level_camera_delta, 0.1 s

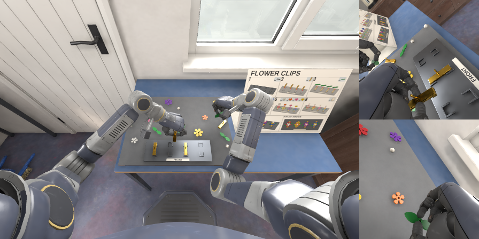R 193 568 407, 0 100 -1, -51 0 86, 1, tips 18 34 107, 19 56 109, 7 44 67, -10 42 60, -21 41 54. L -19 568 294, 0 100 1, -100 0 4, 3, tips 18 -34 106, 18 -58 108, 7 -45 63, -10 -43 56, -22 -42 51. Base. Head 0 56. Camera 628, 0 83 56, 100 0 0

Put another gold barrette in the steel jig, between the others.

R500500500500500500499t500503499i501496498m500500500r500500500l500500499 L482510464499497500497t500496498i501504498m500500501r500501500l501500500 E500500
